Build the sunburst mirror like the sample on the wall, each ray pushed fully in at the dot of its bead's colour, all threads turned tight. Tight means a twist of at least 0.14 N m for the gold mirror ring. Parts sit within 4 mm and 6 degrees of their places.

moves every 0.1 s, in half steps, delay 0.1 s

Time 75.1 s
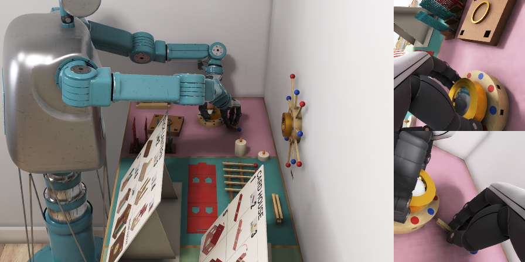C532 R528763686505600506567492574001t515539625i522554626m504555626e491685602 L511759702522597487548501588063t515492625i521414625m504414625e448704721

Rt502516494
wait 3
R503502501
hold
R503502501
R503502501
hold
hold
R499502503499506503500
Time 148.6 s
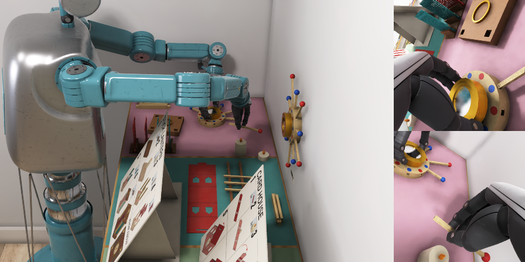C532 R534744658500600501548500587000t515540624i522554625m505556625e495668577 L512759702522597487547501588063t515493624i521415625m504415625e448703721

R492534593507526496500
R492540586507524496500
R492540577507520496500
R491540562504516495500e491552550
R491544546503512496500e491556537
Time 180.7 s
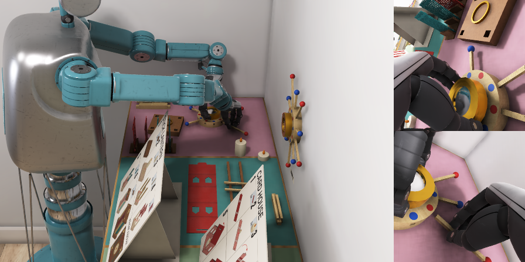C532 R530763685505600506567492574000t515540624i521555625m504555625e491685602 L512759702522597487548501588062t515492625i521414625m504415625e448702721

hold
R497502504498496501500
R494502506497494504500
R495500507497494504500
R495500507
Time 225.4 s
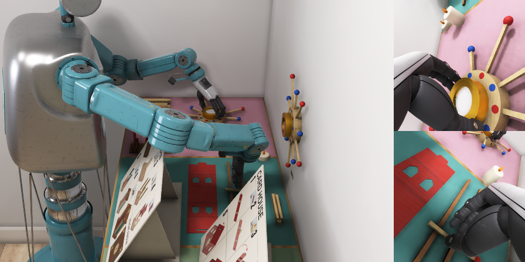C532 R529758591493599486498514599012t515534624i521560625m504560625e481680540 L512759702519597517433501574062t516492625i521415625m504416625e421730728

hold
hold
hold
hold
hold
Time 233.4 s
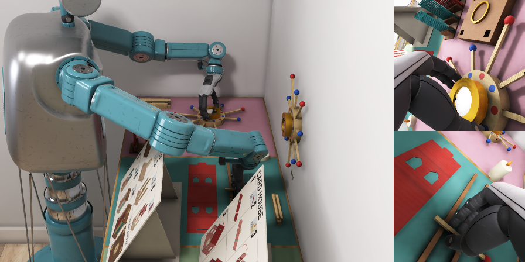C532 R529764591493599486497514599012t515534624i521560625m504560625e481683541 L512759702523597488548500588075t515498625i521408625m504408625e447703722

Rt500504500i500495500m500495500 Lt500496500i500505500m500505500
Ri500495500 Lt500496500i500505500
Rt500504500i500495500m500495500 Lt500496500i500505500m500505500
Rt500502500i500494500m500495500 Lt500496500i500501500m500505500
R500496500t501500500i500499500m500499500 Lt500496500m500505500
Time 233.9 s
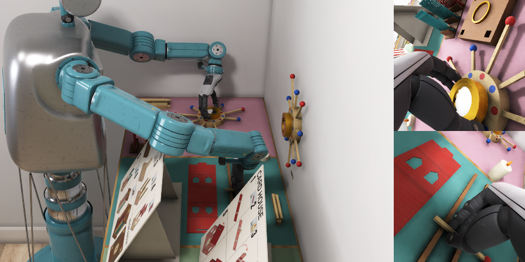C532 R529764591493599486497514599003t515537624i522555626m504555626e481683541 L512759702522597488547500588066t516494625i521413625m504413625e447703722

R500482500t501508497i499495497m500499498 Li500504500m500501500
R500464504500502500500t502517494i499491495m501497497e501476493 Lt500488500i500510500m501503499
R500446525502506499500t502521491i499488494m501494496 Lt500480499i500515500m501506499
R502438549502512499500t502519492 Lt501479498i499515499m500507499
R502444574504518498500i498488495m500493497 L501504502t501478498i499515499m500508499
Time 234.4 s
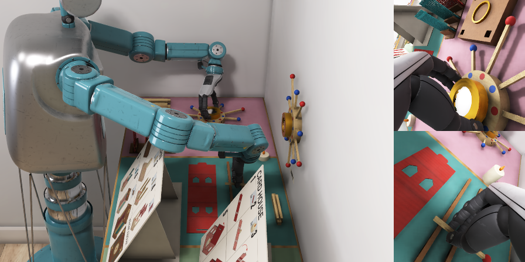C532 R529755595493599487500513599000t515539623i522554625m504555625e481678540 L512759702522597488547500588063t515492625i521414626m504415625e447704722

R502456595505524497500t502518493 L500508500
R502464604508526498500e521478534 L500510500i500516499
R504468607507526496500e526478543 L500514500
R506476606507526496500e528480551 L500516500
R505484609507524496500e528480560 L500520500
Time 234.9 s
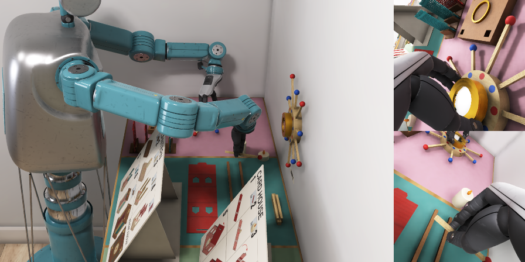C532 R530744621494600493522508597000t515539623i520554625m504554625e487672550 L512759702523597488547500588062t515492625i521414625m504415625e447703722

R508490610507524496500e526478568
R508498610506524494500
R508506610506526494500
R506514611506526494500
R504524607508526493500e513490600
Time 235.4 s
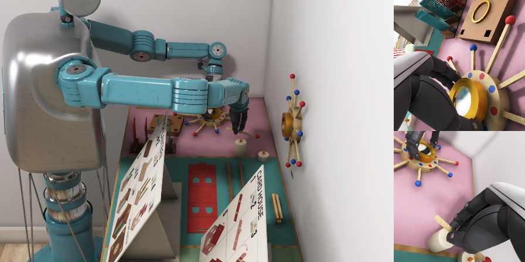C532 R531743650497600500544502590000t515539623i520554625m504554625e494668571 L512759702522597487547501588062t515492625i521414625m504415625e448702721

R500530605508528493500
R500534600506528494500
R500538591506526494500
R498544576504520495500
R496546559504516495500e489560551
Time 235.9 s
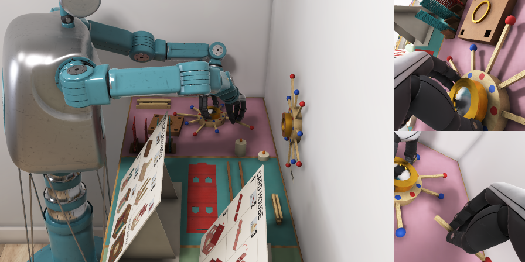C532 R531752676503600505563494577000t515539623i520554625m504554625e494674595 L512759702522597487547500588062t515492625i521414625m504415625e448703722

R495546541503512496500e489558534
R495544523t501518493
R496536514
R498526508
R499514503
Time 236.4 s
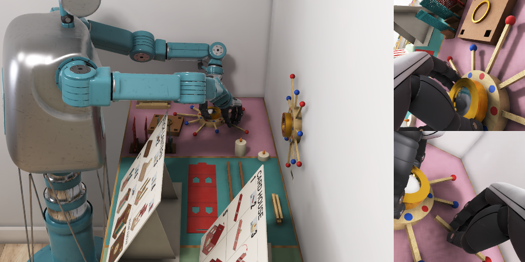C532 R529762685505600506568492573000t515539623i520554625m504554625e492684602 L512759702522597487547501588062t515492625i521414625m504415625e448703721

hold
hold
hold
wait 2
R505502502
hold
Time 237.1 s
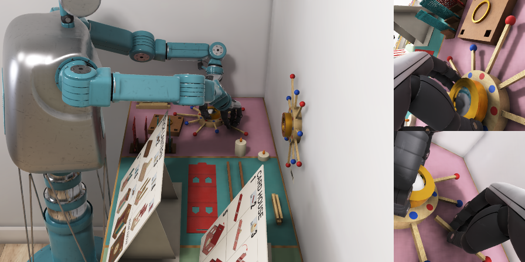C532 R530763685505600506568492573000t515539623i520554625m504554625e491685602 L512759702522597487547500588062t515492625i521414625m504415625e448703721

hold
hold
R497504504498502501500
R492504507497502504500
R493502508
R495502507
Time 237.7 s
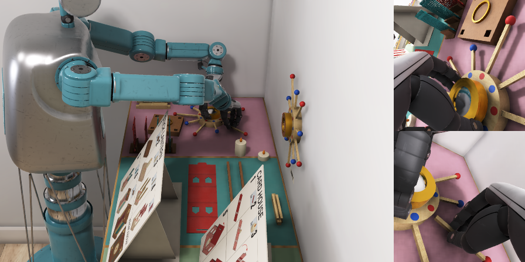C532 R528763686504600505568494573000t515539623i520554625m504554625e491685603 L512759702522597487547500588062t515492625i521414625m504415625e448703721

R497502506
R497502506
R497502506
R497502506
R496502505
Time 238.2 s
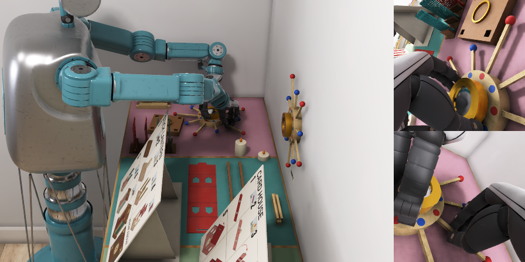C532 R527764687504600505569494572000t515539623i520554625m504554625e491685604 L512759702522597487547500588062t515492625i521414625m504415625e448703721

R497502506
hold
hold
hold
R499502503500500500500t501509497i500493498m500497499
R500502500t501500500i500499500m500499500
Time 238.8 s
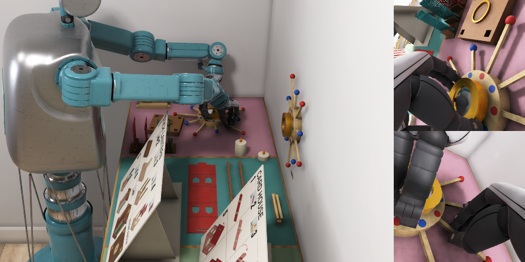C532 R527764687504600505569494572001t514539624i520554625m504555625e491685605 L512759702522597487547500588062t515492625i521414625m504415625e448703722

R502502499t500499500i500501500m500501500
Rt500498500i500501500m500502500
Ri500502499m500502499
R504500500498502501500t500498500i500503500m500503500
R514490492496502505500t500493500i500508499m500507500
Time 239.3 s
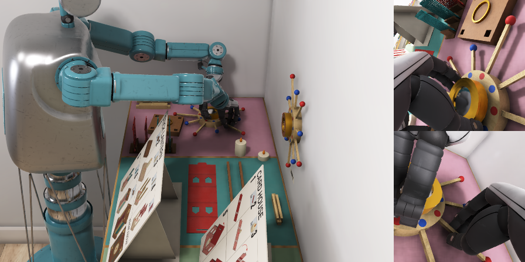C532 R527763687504600504569494572006t514536624i520557625m504557625e491685604 L512759702522597487547500588062t515492625i521414625m504415625e448703722

R526478481492502507500t501494500i500507500
R546480463494502506500i501505500m500505500
R560492451496500505500t501498501e506490478
R565498448
R560502456
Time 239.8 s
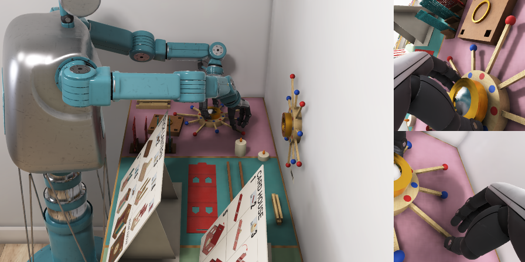C532 R538759677500600500570500572019t515530624i521564625m504564625e492682601 L512759702522597487547500588062t515492625i521414625m504415625e448702721

R550512470
R540520485
R527522499
R517520507
R508514507
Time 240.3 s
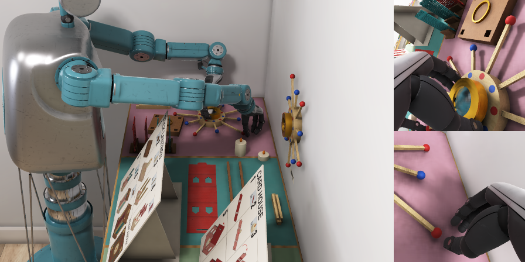C532 R547763673499600500570500572020t515530625i521564625m504564625e490688603 L512759702522597487547500588062t515492625i521414625m504415625e448702721

hold
hold
hold
R497502504
R495502507
R491502509
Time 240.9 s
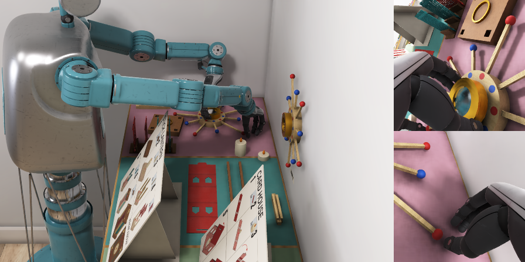C532 R547764674500600500570500572020t515530625i521564625m504564625e490689603 L512759702522597487547500588062t515492625i521414625m504415625e448702721

R491502512
R491502512
R490502515t501499500
R486502517t504499500
R485502519
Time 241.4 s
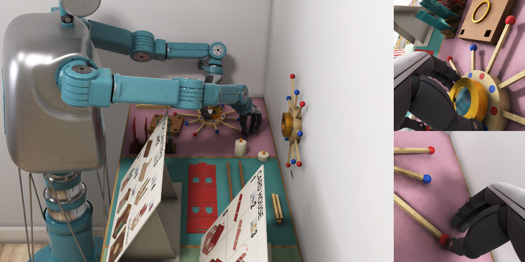C532 R545764676500600500570500571020t510529624i521564625m504564625e490688604 L512759702522597487547500588062t515492625i521414625m504415625e448702721

R484502520t509500500
R482502521t510502500
R480502522t512502500
R481502524t513503500
R483502523t514503500
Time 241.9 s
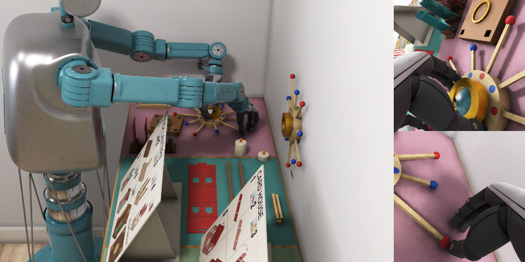C532 R542764679500600500570500572022t510528624i521564625m504564625e490688606 L512759702522597487547500588062t515492625i521414625m504415625e448702721

R482502521t514503500
R485502518503500501500
R485502518t516504499
Rt517504499
Rt518504499
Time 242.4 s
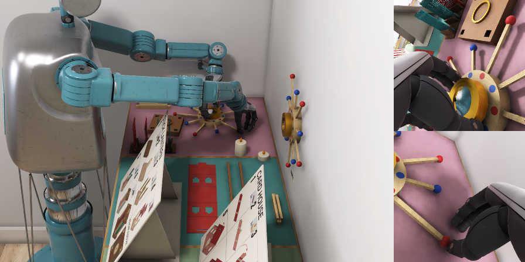C532 R541764680501600500570500572021t510529624i521564625m504564625e490687606 L512759702522597488548500588062t516492625i521414625m504415625e448702721

R490502515t512504500i500498500m500498500 L500518500
R505502502t507505500e500498504 L500514500
R520500487t507512498i500493498m501496499 L500508500
R524482482t506519494i499489496m501494497 L500502500
R519464481t502517494i499489496m500494497 L500492500
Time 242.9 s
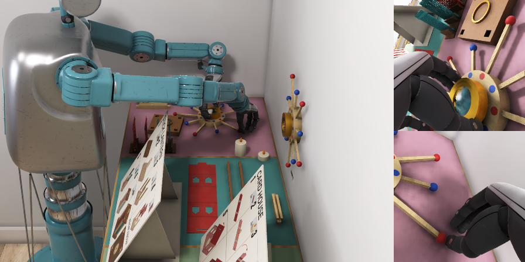C532 R544763678500600501569500572004t516540622i521557623m504560624e490687604 L512759702522597488547500588062t515492625i521414625m504415625e447703722

R508448482500498500500t499492503i500505502m500502501 L500476500500498500500
R499446478500494500500 L501460497498496501500
R496452472498492501500 L501466490500486500500
R496466468498490501500 L502478483500474500500
R496478472500492500500t500498500 L502492478500464500500
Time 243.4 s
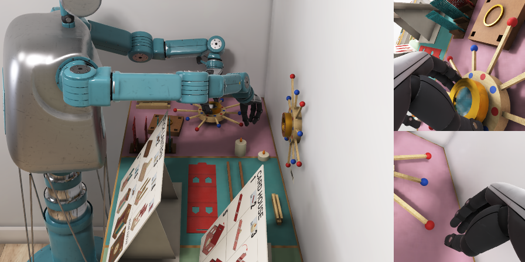C532 R544750671500600500565500576015t515532625i521562625m504562625e494678594 L512752701523597491538500593062t515492625i522414625m504415625e444706725

R496484480500494500500 L503496476500460500500
R498492488 L502500478498460501500
R500498496 L503500480497462499500
L503500485499462498500
L504498486500462500500e474524510
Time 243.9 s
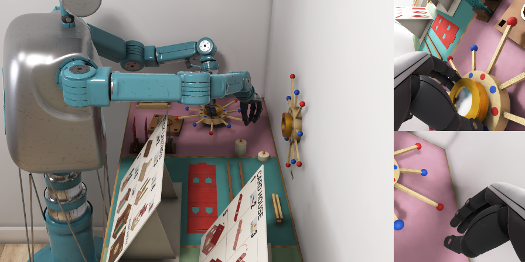C532 R544748668500600500563500577016t515531624i521562625m504562625e494677590 L513752696525597499502500600062t515492625i522414625m504415625e436716728

L503498489500460500500
L502500492500460500500
L502500495498462501500
L502498495498462501500
L503498494500460500500
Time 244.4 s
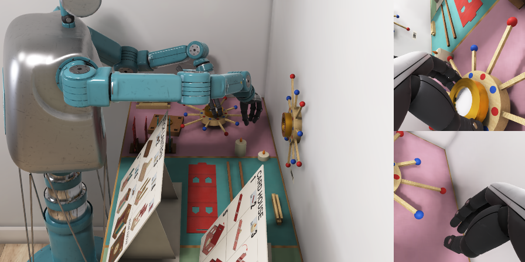C532 R544748668500600500563500577016t515531624i521562625m504562625e494677590 L514752694523597508467500594062t515492625i522414625m504415625e431722729

L502500495500460500500
L502498495499462498500
L504498495500462500500
L504498495500462500500
L504500495500460500500
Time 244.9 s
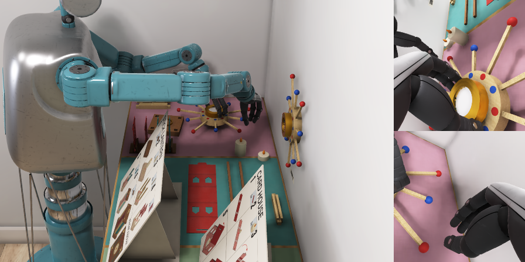C532 R544748668500600500563500577016t515531624i521562625m504562625e494677590 L514752693519597516435500576062t515492625i522414625m504415625e428726726

L503500496500460500500
L502498495500462500500e499502494
L503498494500462500500e504496500
L504498495502460499500e508492502
L504498495500460500500t502478498i499515499e511492499
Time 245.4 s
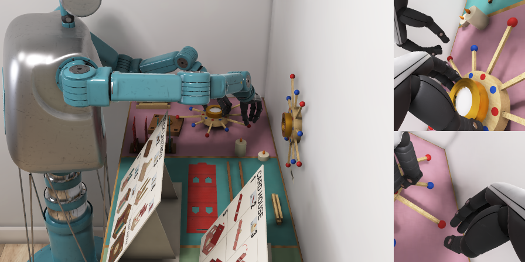C532 R544748669500600500563500577016t515531624i521562625m504562625e494677590 L515752692512597522412500548062t515492625i522414625m504415625e428727724

L504498498500462500500e512490498
L503498496500464500500
L503498496500466500500
L503500496500470500500
L503504496500474500500
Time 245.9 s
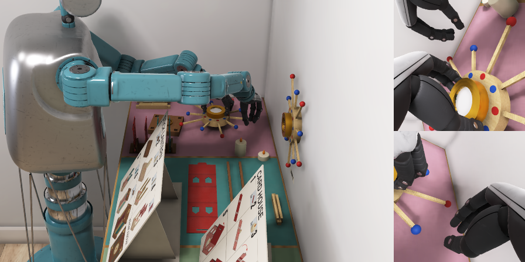C532 R544748668500600500563500577016t515531624i521562625m504562625e494677590 L516751691505597525401500517062t516492625i521414625m504415625e431726720

L501518497500482500500
L500532500500492500500
L500532500
L502522499
L499512498
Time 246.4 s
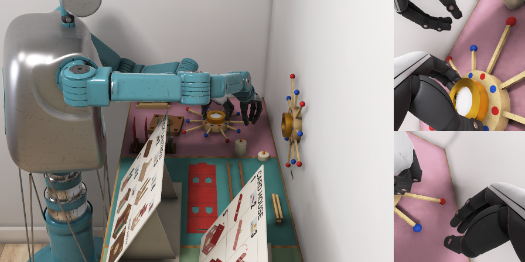C532 R544748668500600500563500577016t515531624i521562625m504562625e494677590 L516758691502597525400500509062t516492625i521414625m504415625e430728717

hold
hold
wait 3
R497498499
hold
hold
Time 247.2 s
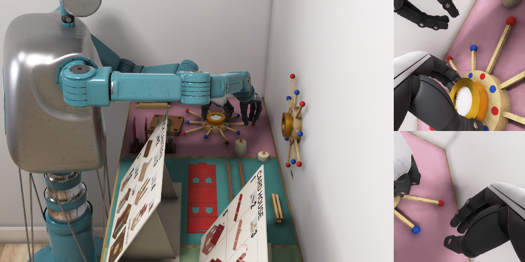C532 R544748668500600500564500577016t515531624i521562625m504562625e494676590 L516759691502597525400500509062t516492625i521414625m504415625e429728717

hold
L500500500t501489500i499507500m500504500
Lt500499500i500500501m500501500
Lt500501500i500499500m500499500
Lt500502500i500499500m500498500
Lt500502500i500498500m500498500
Lt500502500i500498500m500497500
Lt500504500i500496500m500496500
Lt500502500m500496500
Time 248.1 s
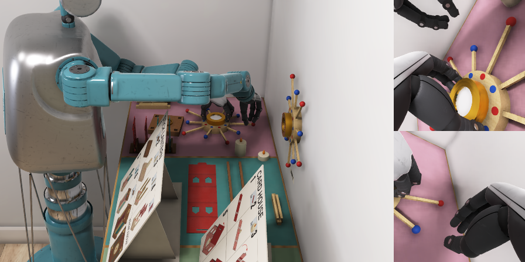C532 R544748668500600500564500577016t515531624i521562625m504562625e494676590 L516758691503597525400500509069t516496625i521411626m504412626e429728717

hold
Lt499501500
hold
hold
L498500501500508500500e500496513
L498500501500524500500
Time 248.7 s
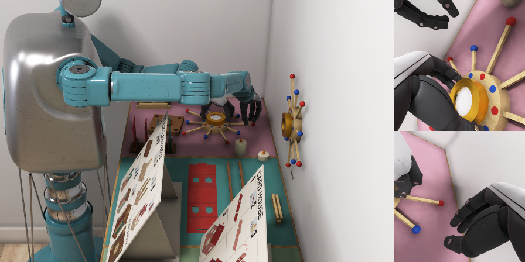C532 R544748668500600500563500577016t515531624i521562625m504562625e494676590 L516758691503597525401500511075t515499625i521408626m504408626e429728718

L498500501500534500500
L498500501500538500500
L498500501500540500500
L498500501500540500500
L498500501500540500500
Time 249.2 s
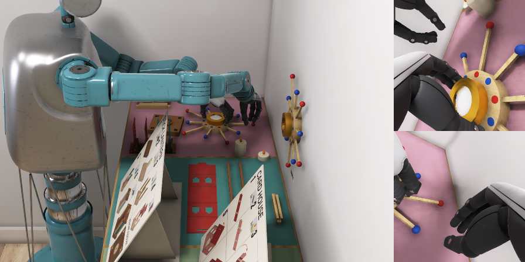C532 R544748668500600500563500577016t515531624i521562625m504562625e494676590 L515759691512597523410500544075t515499625i521408626m504408626e428726726

L499500503500538500500
L499500503500530500500
hold
hold
hold
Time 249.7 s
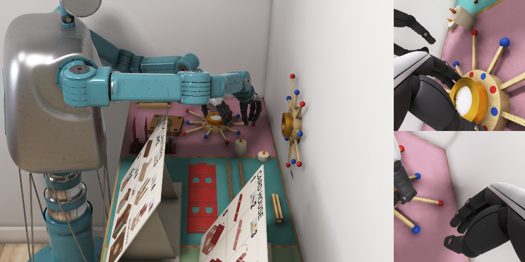C532 R544748668500600500564500577016t515531624i521562625m504562625e494676590 L515758691516597520421500562075t515499625i521408626m504408626e427724730

L500500500500500500500
Le496510489
Le492522473
Le492526464
Le494520469
hold
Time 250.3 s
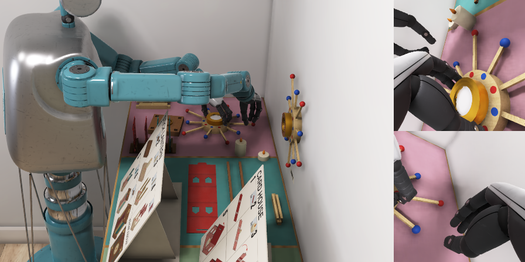C532 R544748668500600500563500577016t515531624i521562625m504562625e494676590 L515758691516597520422500562075t515499625i521408626m504408626e426728724

hold
Rt500501500i500499500m500499500 L500500500500516500500
Rt500504499i500498500 L498500501500532500500
Rt500501500i500499500 L498500501500540500500
L498500501500540500500
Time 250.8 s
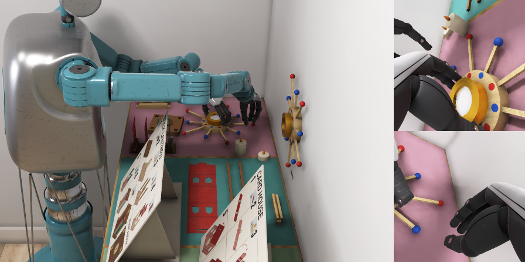C532 R544748668500600500563500577012t515534624i521561625m504561625e494676590 L515759691520597517435500576075t515499625i521408626m504408626e427726726

L498498501500540500500
L499498503500540500500
L499500503500540500500
L501500502500538500500
L500500500500538500500
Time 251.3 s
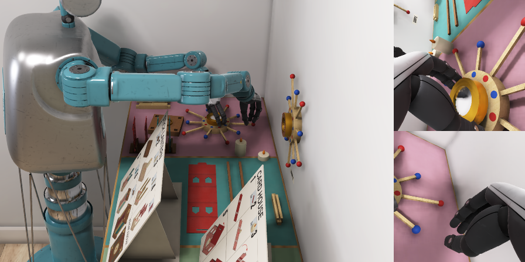C532 R544748668500600500563500577013t515533624i521561625m504561625e494676590 L515758691524597509466500594075t515499625i521408626m504408626e431721729

R498502501 L498500501500540500500
R489508508502498499500e500496504 L499500503500540500500
R479516516 L501500502500540500500
R470522523502498499500 L500500500500540500500
R464526526 L498500501501540502500
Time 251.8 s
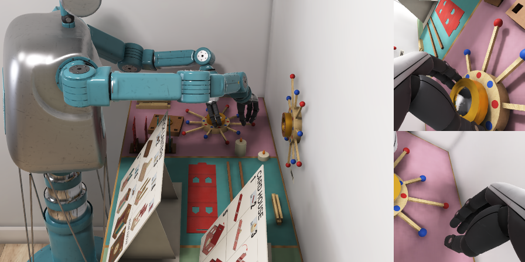C532 R540751672501600501563499578013t515533624i521561625m504561625e494676592 L515758691526597499503500600075t515499625i521408626m504408626e438715727

R466524525502500499500 L499500503501538502500
R473520522504500498500 L501500502502538499500
R479516516 L501500502502540499500
R485510510 L500500500500538500500
R491506505 L500500500500522500500
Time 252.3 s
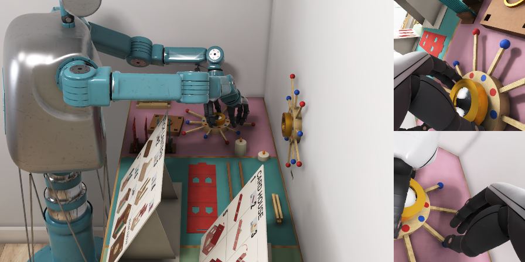C532 R533755677502600503562497578013t515533624i521561625m504561625e494679594 L515758691524597490538500593075t515499625i521408626m504408626e447705720

hold
hold
L500500500500500500500
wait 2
R498504501502498499500 L503500501t500499500i500501500m500503500
R495508503 L505500502t500497500i500503500m500505500
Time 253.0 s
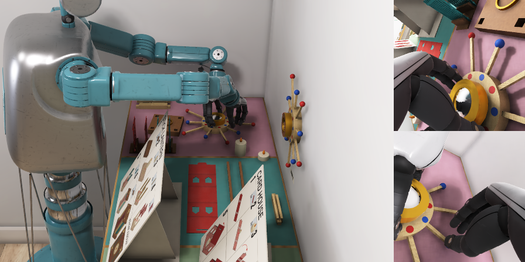C532 R533756677502600503562496578013t515533624i521561625m504561625e494679594 L515759691524597489541500591075t515498625i521408626m504409626e448704719

R493512504504498498500
R492512507 Lt500497500i500503500m500505500
R494512506504500498500 Lt500497500i500504500m500505500
R494514506504500498500e499506503 L500502500t500497500m501500500
R495514503 Lt500497500i500504500m500499500
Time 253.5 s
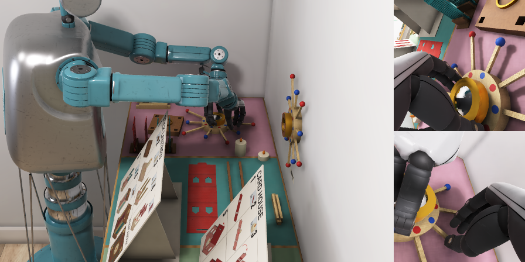C532 R531760678503600506561493579013t515533624i521561625m504561625e493682594 L516759691524597489541500591066t515495625i521413626m504415626e449704718

R496512502501498497500 Lt500498500i500501500m500502500
R498512501 Lt500490500i499506500m500505499
R498512501 Lt501482499i499511500m500508499
R500508500 L500504500t501479498i499513499
R500508500 L500506500t501479498i500514499m500509499
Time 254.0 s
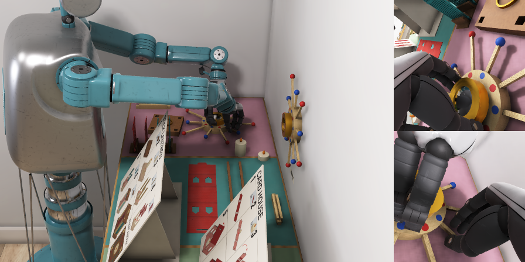C532 R530762679505600506560492579013t515533624i521561625m504561625e493683595 L516759691524597489541500591063t515492625i521414626m504415625e449704718

L500510500t501479498i500515499
R500506500 L500512500
L500516500503500501500i500514499
L500518500
hold
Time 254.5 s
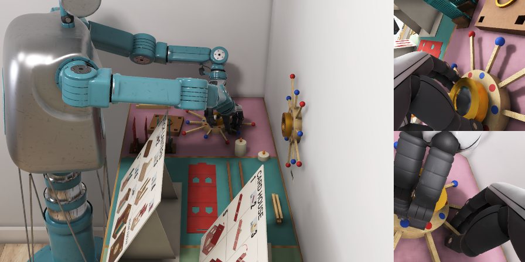C532 R530763679505600507560492579013t515533624i521561625m504561625e493684595 L516759691524597489541500591062t515493625i521415625m504416625e449703717

L499520503
hold
hold
L501518502503500501500
hold
R504502503
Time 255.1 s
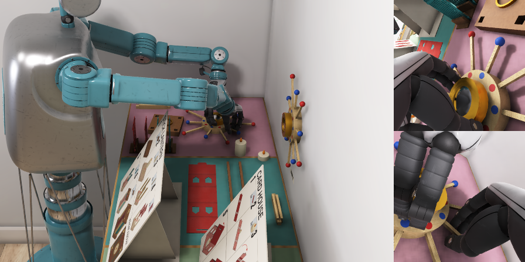C532 R530763679505600506560492579013t515533624i521561625m504561625e493684595 L516759691523597489541501591062t515492625i521414625m503416625e449703717

hold
R503502501
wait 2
R503500501t500502500i500498500m500498500
R504500500t500505500i500495500m500496500
Rm500496500
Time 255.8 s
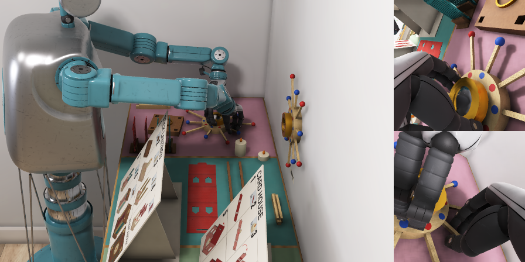C532 R530763679505600507560492579010t515534624i521559625m504559625e493684595 L516759691523597489541501591062t515492625i521414625m503416625e449703717

Rt500505500i500495500m500495500
Rt500504500i500495500m500495500
R503502501t500501500i500499500m500495500
R506502499t500506498i500495498m500499499
R509502495t502520492i499487494m500495497
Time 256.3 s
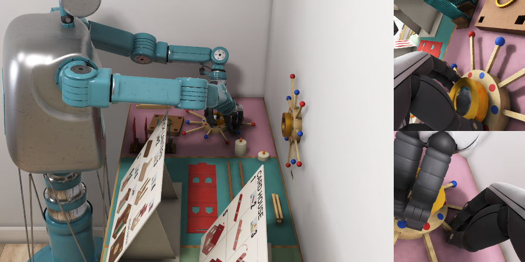C532 R531763679505600507560492579003t515537625i521555626m504554626e493684595 L516759691523597489541501591062t515492625i521414625m503416625e449703717

R511502492t504532484i499480490m500491494
R513502491t504534482i498478489m500489494
R517502489i499477488
R518502488
R518502488500502500500
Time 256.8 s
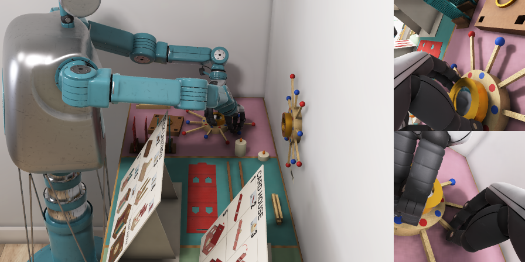C532 R532763677504600507560492580000t517540624i522554625m503554625e493684595 L516759691524597489541500591062t515492625i521414625m503416625e449703717

R518502488t502532483i498478489
hold
hold
hold
R504500500500500500500t501525488i499483492m502492496
R499500503t500509497i500494498m501497499
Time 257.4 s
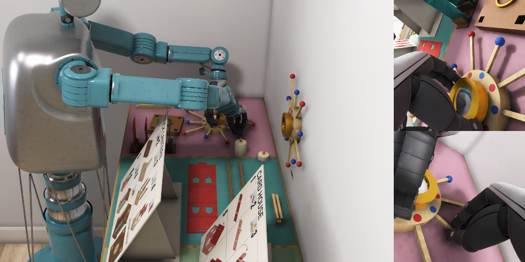C532 R533763677504600507560492579000t516540624i519554625m503554625e493684594 L516759691524597489541500591062t515492625i521414625m503416625e449703717

Rt500499500i501500500m500501500
R499502503t501499500i503501500m499501500
R493502508t501499500i501502500m499502500
R485502515t500498500i501502500m499502500
R485502515t500496500i501504500m500504500
